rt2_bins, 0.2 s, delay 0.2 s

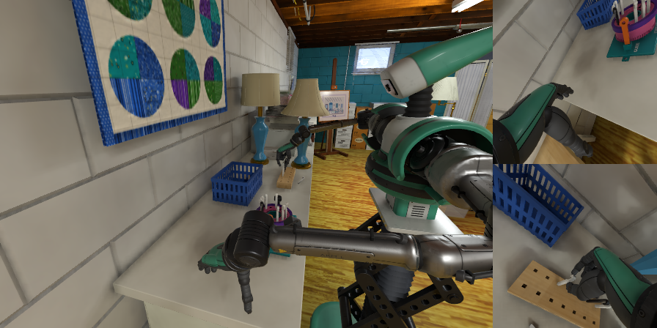R 458 -431 107, 0 0 -100, 100 0 0, 8, tips 15 30 125, 15 63 125, 7 43 74, -10 40 66, -22 39 60. L 445 456 136, 0 1 -100, -77 63 1, 96, tips 15 17 120, 21 -111 122, 4 -112 123, -12 -112 118, -28 -109 99. Base. Camera 303 800 548, 28 -90 -34, -96 -29 -1

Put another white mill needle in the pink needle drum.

0 128 128 128 128 128 128 255 128 129 128 128 127 128 128 128 128 128 128 128 128 128 128 128 128 128 128 128 128 0 128 128 128 128 128 128 128 128 128 128 128 128 128 128 128 128 128 128
